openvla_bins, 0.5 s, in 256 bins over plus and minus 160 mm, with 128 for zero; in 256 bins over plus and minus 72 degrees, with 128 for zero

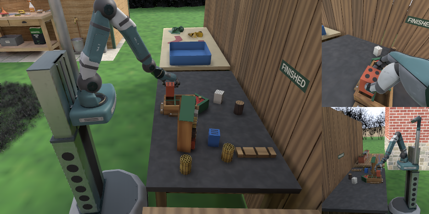R 59 -140 1322, 4 47 88, 100 1 -5, 48, tips 16 15 124, 21 78 125, 4 78 126. Base. Camera 1599, -3 -83 -55

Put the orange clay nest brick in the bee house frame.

128 144 139 128 128 128 87 128 129 128 128 127 128 129 127 128 128 128 128
